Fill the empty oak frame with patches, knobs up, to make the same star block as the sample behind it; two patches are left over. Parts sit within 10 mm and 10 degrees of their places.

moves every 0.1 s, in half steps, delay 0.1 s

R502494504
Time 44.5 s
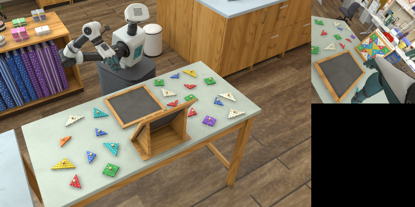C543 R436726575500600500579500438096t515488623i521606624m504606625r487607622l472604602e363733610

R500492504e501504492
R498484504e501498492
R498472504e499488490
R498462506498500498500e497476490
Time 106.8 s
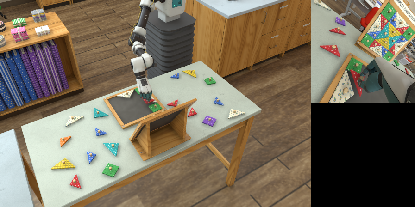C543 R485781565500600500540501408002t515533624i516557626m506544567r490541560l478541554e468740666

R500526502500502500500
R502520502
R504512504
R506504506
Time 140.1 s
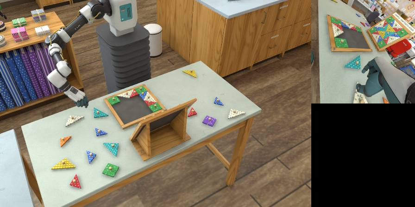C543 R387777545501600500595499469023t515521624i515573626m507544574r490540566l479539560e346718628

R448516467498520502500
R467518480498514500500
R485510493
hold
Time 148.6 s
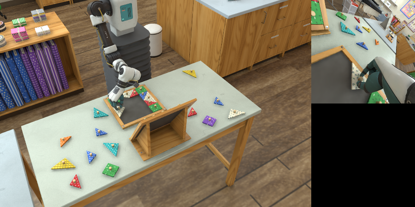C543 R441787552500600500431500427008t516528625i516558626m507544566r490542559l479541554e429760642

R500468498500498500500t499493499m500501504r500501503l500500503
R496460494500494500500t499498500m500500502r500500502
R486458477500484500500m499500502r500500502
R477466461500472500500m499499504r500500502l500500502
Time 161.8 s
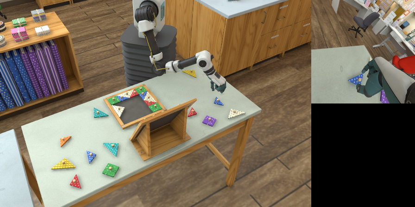C543 R594776573500600501590501456022t515521624i515573626m506543574r490541566l479539559e507759616

R557502418
R555506422498502498500
R551508426498502498500
R546512435
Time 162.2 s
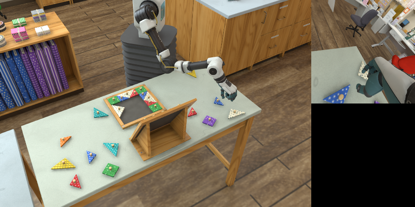C543 R606777555499600501589501454022t515521624i515573626m506543574r490541566l479539559e521748608

R535514454496502498500
R522516470
R511510487
hold
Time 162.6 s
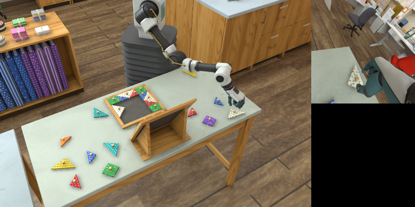C543 R614781544500600501588501453022t515521624i515573626m506543574r490541566l479539559e531738605

hold
R498496504500500500500
hold
hold
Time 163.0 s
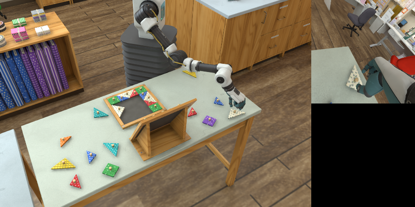C543 R615781543500600500588500453022t515521624i515573626m506543574r490541566l479539559e532737605

R500514504t500504501i500494500
R500530504
R498536504t500504500i500494500
R498528502t500506500i500494500
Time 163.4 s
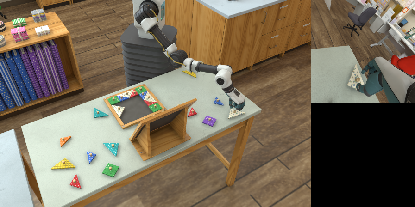C543 R615785543500600500588500453018t515523625i515569626m506543574r490541566l479539559e533737606

R498518502t500506500i500494500
R498508502t500505500i500494500
Rt500505500i501494500
Rt500505500i501494500
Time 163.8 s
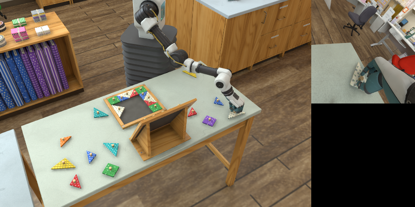C543 R615790543500600500588500453008t515529625i515562626m506543574r490541566l479539559e533737606

Rt500505500i501493500
Rt500501499i501493499
Rt500503499i500496499
R498496504t501508498i501493497m500500499r500500499l500500499
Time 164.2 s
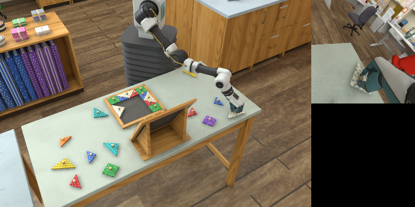C543 R615790543500600500588500453003t515532625i516557627m506543574r490541566l479539559e533737606

R498490504t501510498m500500497r500500497l500500497
R498474504
R498456502t500508498i501493498m500500497r500500497
R485444509500498500500t500507498i501492498m500500497r500500497l500500498
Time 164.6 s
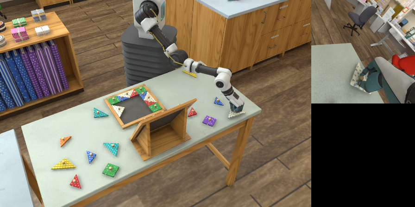C543 R615788543500600500588500453002t515534625i516557626m506543572r490541563l479539557e533737606

R461442521500492500500
R440446532500488500500m500500497r499501498l500501498
R419460544500482500500
R403478551500478500500
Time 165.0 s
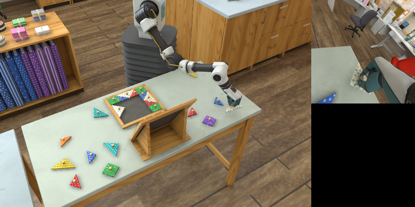C543 R608778546500600500590500457002t515533625i516557626m506544569r490541561l479540555e524743604

R396492555502476500500
R400498555502476502500
R407502552502478502500
R419504548502482500500
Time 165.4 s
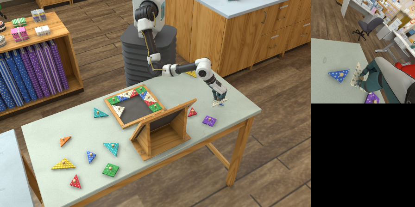C543 R588775556500600499596500472002t515533625i516557626m506544567r490541560l478540554e497751599

R438504536502486500500
R458504525502490500500
R479502513502494500500
hold
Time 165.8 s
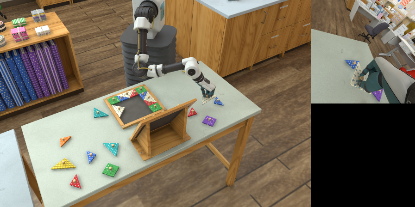C543 R574777564500600500598500482002t515533625i516557626m506544567r490541560l478540554e476746592

hold
R502496502
hold
B500501495
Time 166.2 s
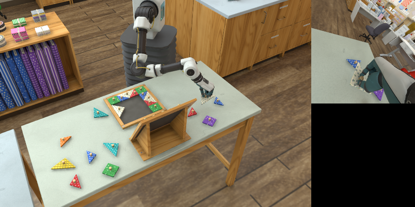C543 R573777564500600500599500483002t515533625i516557626m506544567r490541560l478540554e475745591

B499503484
B498505469
B498508456
B497510444
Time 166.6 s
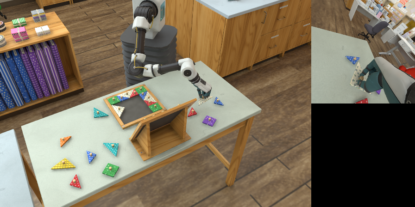C543 R567777561500600500598500478002t515533625i516557626m506544567r490541560l478540554e470745593

B497511436
B497512431
B497513428
B497513429
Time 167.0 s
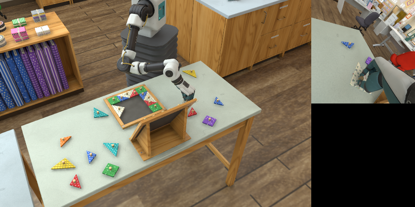C543 R541777555500600500592500461002t515533625i516557626m506544567r490541560l478540554e452745605

B497512433
B497510440
B497509450
B498507463
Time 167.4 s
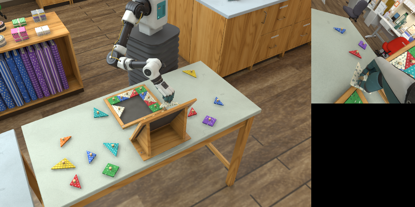C543 R513777554500600500582500443002t515533625i516557626m506544567r490541560l478540554e435745620

B499504476
R502498500500500502500 B500501489
hold
hold
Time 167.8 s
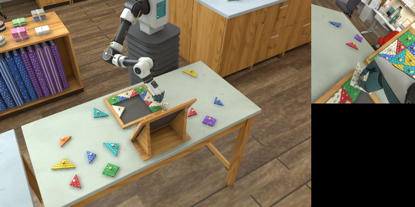C543 R501777555500600500577500436002t515533625i516557626m506544567r490541560l478540554e429745627

hold
hold
hold
hold
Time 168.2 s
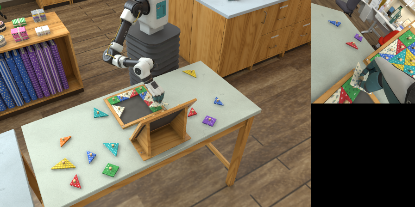C543 R501777555500600500577501436002t515533625i516557626m506544567r490541560l478540554e430745627

hold
R483496493500494500500
R461492485500486500500
R434492474500476500500
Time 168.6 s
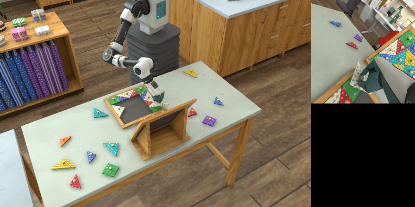C543 R500777554500600500578501437002t515533625i516557626m506544567r490541560l478540554e428744627

R420494467500470500500
R415502466500468500500
R424510469500472500500
R446518478500480498500
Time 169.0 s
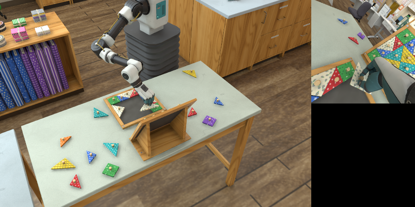C543 R485777548499600500589501454002t515533625i516557626m506544567r490541560l478540554e415724621

R469522486500486498500
R488516497
hold
hold
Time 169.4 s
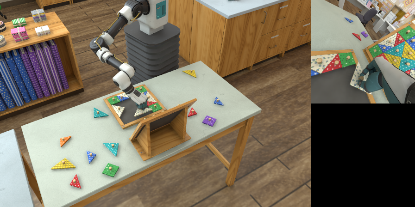C543 R477781544501600500593500464002t515533625i516557626m506544567r490541560l478540554e415722619

hold
R500510502500500502500
R500522502
R502526502
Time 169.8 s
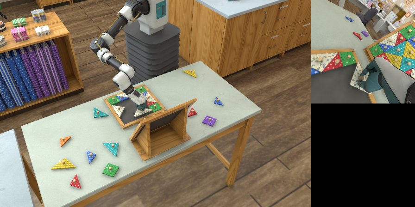C543 R476783544500600500593501464002t515533625i516557626m506544567r490541560l478540554e415723620

R502520502
R502512502
R502506500
R504502498
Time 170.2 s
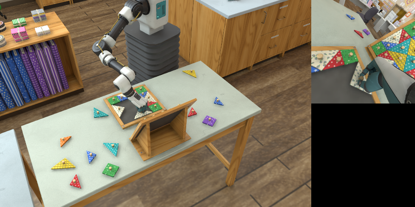C543 R477787544500600500593501464002t515533625i516557626m506544567r490541560l478540554e417727621

R506500496
R504498498498500500500
hold
hold
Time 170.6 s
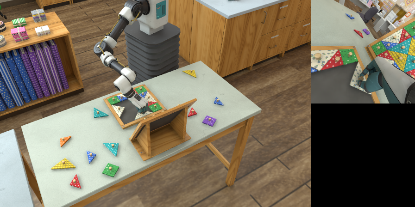C543 R477788543500600500593500464002t515533625i516556626m506544567r490541560l478540554e419729621

R502498500
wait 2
Rt501506498i501495498m500500499r500500499l500500499
R502496502t500502500i500498500l500500499
R502494502t500499500i500501500m500500501r500500501l500500501
R500492502t500497500i500503500m500500501r500500501l500500501
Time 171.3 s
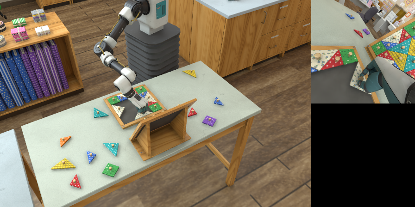C543 R477788543500600500593500464004t515531625i516556626m507544566r490541559l478540554e419729621

R500488502t500495499i499505499
R502480502t500486499i499518499m500500502r500500502l500500502
R508466503t500490500i499515500m500501503r500499503
R518456505t500495500m500501504r500499504
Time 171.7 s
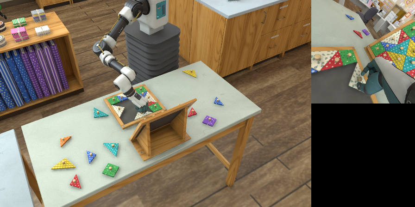C543 R477785543500600500593500464018t515522624i515567626m507544569r490541561l478540556e418728620

R547456511500498500500i500502500m500500502l501500502
R577462517500496500500m500500502r500500502
R602472523500494500500t500501500m500500502r500500502
R612482524500494500500l500499501
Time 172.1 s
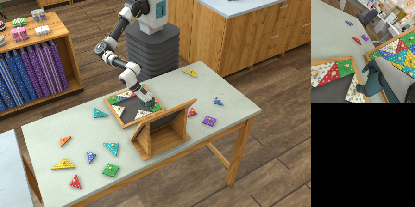C543 R488777545500600500594500466023t515520624i515573626m507544572r490540565l478540558e421729619

R614486524500494500500m500500502
R614488524500494500500
R614488526500492500500l501500501
R614490526500492500500
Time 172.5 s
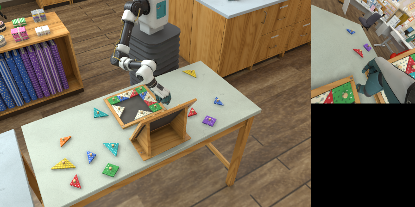C543 R512775550500600500595500470023t515521624i515573626m507544574r490540566l478539559e443745620

R610492525500494500500
R614494524500494500500
R612498526500494500500
R612498526498494500500
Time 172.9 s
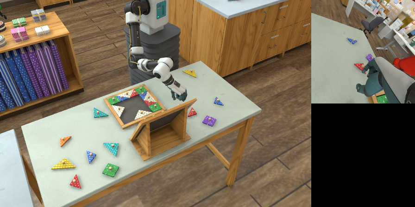C543 R535774555500600501597500475023t515521624i515573626m507544574r490540566l479539559e470752623

R610500527498494500500
R610502525498494500500
R610504525500494500500
R612504526500494500500
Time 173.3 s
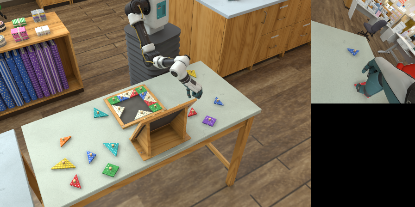C543 R558775561500600500598501479023t515521624i515573626m507544574r490540566l479539559e493750627

R610506525498494500500
R608508525498494500500
R600510523498494500500
R590512522500496498500
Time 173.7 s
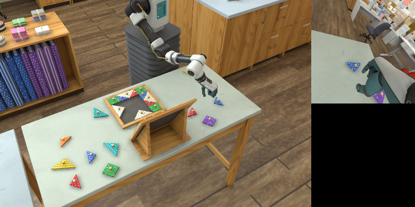C543 R581778565499600500599501484023t515521624i515573626m507544574r490540566l479540559e511742631

R569516517500496498500
R545516511
R520510507
R506502506
